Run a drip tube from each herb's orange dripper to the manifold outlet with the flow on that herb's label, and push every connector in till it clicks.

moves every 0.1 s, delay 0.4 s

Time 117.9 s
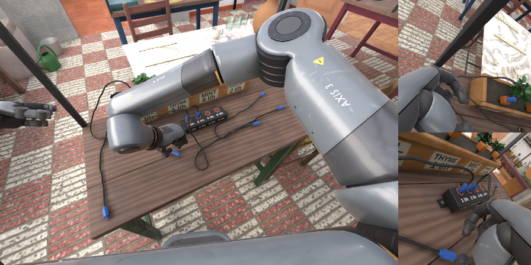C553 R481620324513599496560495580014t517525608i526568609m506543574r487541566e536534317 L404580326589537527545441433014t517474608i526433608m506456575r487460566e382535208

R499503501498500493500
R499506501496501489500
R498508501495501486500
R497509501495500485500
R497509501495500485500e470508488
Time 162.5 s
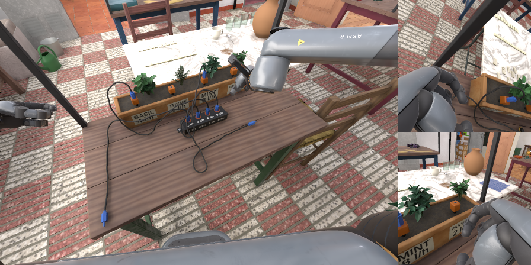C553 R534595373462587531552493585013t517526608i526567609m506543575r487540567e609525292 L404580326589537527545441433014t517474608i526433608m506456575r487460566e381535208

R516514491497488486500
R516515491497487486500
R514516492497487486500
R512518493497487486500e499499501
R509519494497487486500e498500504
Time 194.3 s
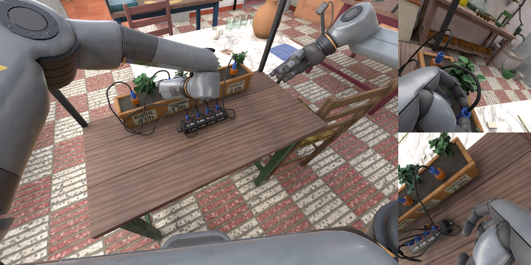C553 R564580372419538455502579562013t517526607i526567609m506544575r487540566e614540291 L472595383482544588594480528002t516468607i525445609m506455563r486457556e445528307

L497514503
L497515502
L497515502
hold
L497511502
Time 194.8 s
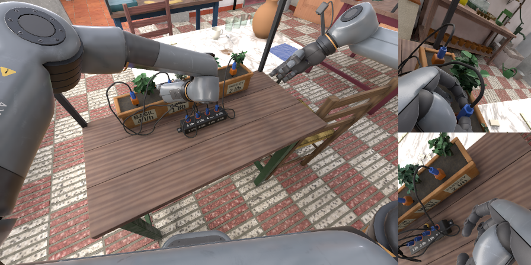C553 R564580372419538455502579562013t517526607i526567609m506544575r487540566e614540291 L472599382483544588594480528002t518469607i525444609m506455563r486457556e445530307

hold
L497510502
L499503502
L501497502
L500496502
hold
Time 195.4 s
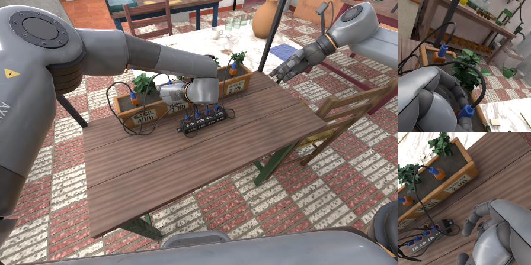C553 R564580372419538455502579562013t517526607i526567609m506544575r487540566e614540291 L472600383483544588594480528003t518469607i525445609m506455563r486457556e445531308

L499498500
hold
L499500500500500500500
hold
hold
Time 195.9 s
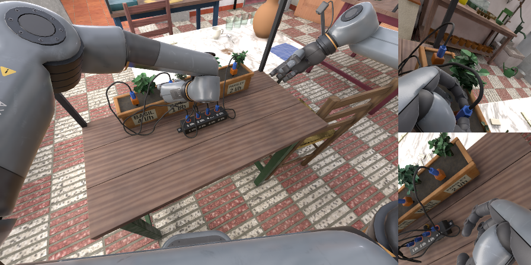C553 R564580372419538455502579561013t517526607i526567609m506544575r487540566e614540290 L473599382483545588594481528001t516468607i525445609m506455563r486457556e446530306

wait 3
L500500500
hold
Lt505483491i499516489
Lt502492496i499508495
L499499500t500501500i500501500
L499498500i500499500
Lt500501500i500498500
Lt500502500i500498500
Lt500503500i500497499
Lt501509500i501489499m500501505r500501504
Lt502512501i502484500m500502507r500503506
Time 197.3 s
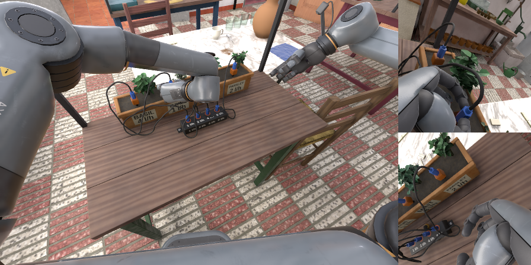C553 R564580372419538455502579561013t517526607i526567609m506544575r487540566e614540290 L473599382483545588594480528003t515469607i525444609m506455563r486457556e446530307

Lm500501508r500503507
Lt501504500m500500506r500501506
Lm500499505r500500504
Lr500499503
Lt500499500
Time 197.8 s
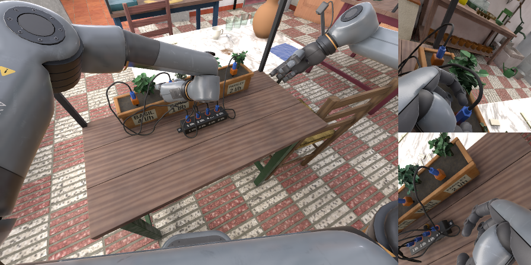C553 R564580372419538455502579561013t517526607i526567609m506544575r487540566e614540290 L472598382483545588594481528017t516478608i526433609m506456567r487459560e446530307

hold
L501498497
L501495492
L502492486
L503488480500501500500
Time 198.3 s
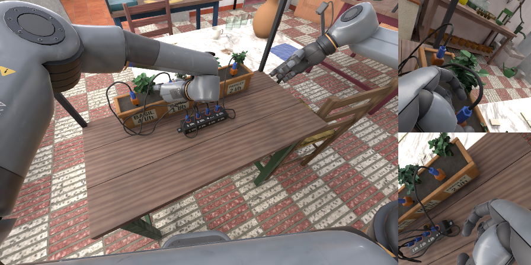C553 R564580372419538455502579561013t517526607i526567609m506544575r487540566e614540290 L473599382483545588594481528024t517482608i526426609m506456575r487460566e446530307

L506484474500504500500
L510481469500508499500
L512479465499511498500
L512477461499514498500
L509479458499515498500
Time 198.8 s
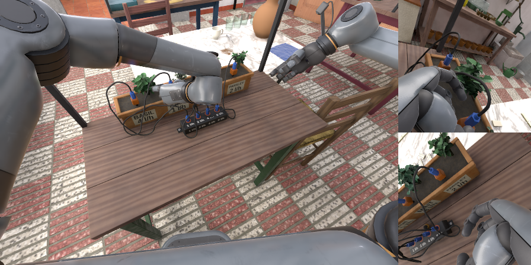C553 R564580372419538455502579561013t517526607i526567609m506544575r487540566e614540290 L474594375484545588594481527024t517482608i526426609m506456575r487459566e444526305

L503482457499516498500
L496485455499516498500
L489487453499516497500
L487490455499515498500
L488491460499514498500
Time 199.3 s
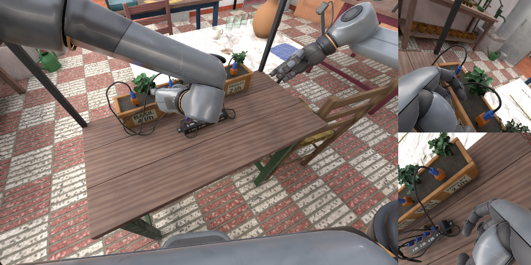C553 R564580372419538454502579561013t517526607i526567609m506544575r487540566e614540290 L481583354508546588597478503024t517482608i526426609m506456575r487459566e435512299

L491493469499511499500
L494496479499507499500
L497498489
L499499497500501500500
hold
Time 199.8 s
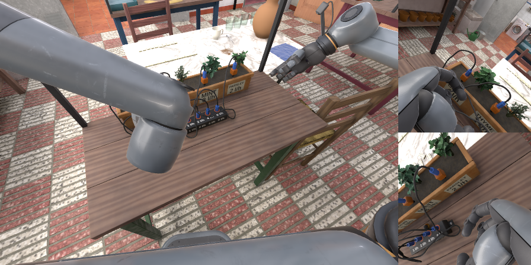C553 R564580372419538454502579561013t517526607i526567609m506544575r487540566e614540290 L477577330535546582593474475024t517482608i526426609m506456575r487459566e417502285

hold
hold
hold
hold
hold
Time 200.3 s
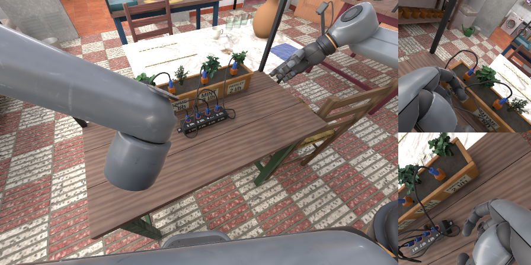C553 R564580372419538455502579561013t517526607i526567609m506544575r487540566e614540290 L475576325539546580592473471024t517482608i526426609m506456575r487459566e411501280

hold
hold
hold
hold
hold
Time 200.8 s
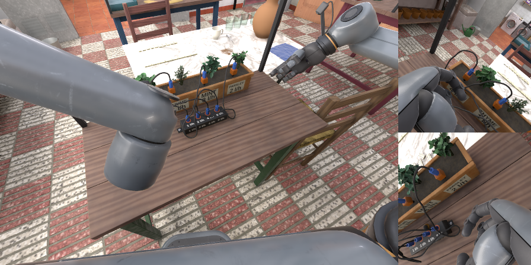C553 R564580372419538455502579561013t517526607i526567609m506544575r487540566e614540290 L475576325539546580592473471024t517482608i526426609m506456575r487459566e411501280

done
